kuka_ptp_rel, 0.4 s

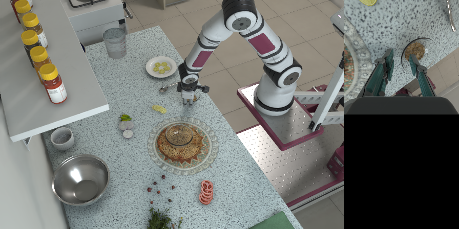R joints 2 31 -22 133 -8 22 21, 617 -187 42, -15 -21 -97, -56 -79 26, 34. Torso joints 340. Camera 1123 736 1249, -26 -57 -78, -91 42 -1

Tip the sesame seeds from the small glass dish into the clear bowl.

PTP_REL {A1 0.77, A2 1.63, A3 0.37, A4 0.20, A5 0.21, A6 -1.90, A7 -0.24}
